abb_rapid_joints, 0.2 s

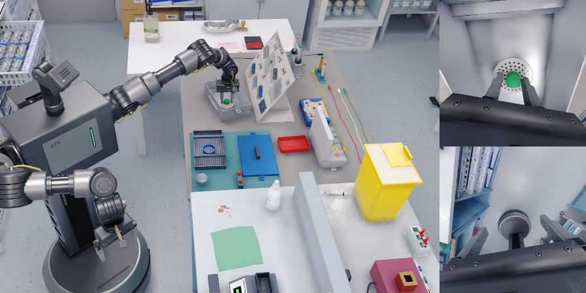R joints 124 8 -113 83 -77 35 162, 555 -100 253, 0 0 -100, 0 -100 0, 110. L joints -28 109 -88 67 34 37 -104, 68 850 27, 0 0 -100, -59 -80 0, 38. Torso joints 722. Base. Camera 1319 -423 1532, -49 49 -72, 68 74 4
T_ROB_R: MoveAbsJ [123.8,8.1,-112.6,83.0,-77.5,35.3,162.1], vmax, fine, tool0;
T_ROB_R: g_MoveTo 110.0;
T_ROB_L: MoveAbsJ [-28.4,109.5,-88.4,66.8,34.2,37.1,-103.6], vmax, fine, tool0;
T_ROB_L: g_MoveTo 38.4;
Set_torso [721.9];
Set_base [0.0,0.0,0.0];

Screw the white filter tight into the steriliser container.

T_ROB_L: MoveAbsJ [-21.4,110.1,-88.9,68.4,26.3,38.6,-83.0], vmax, fine, tool0;
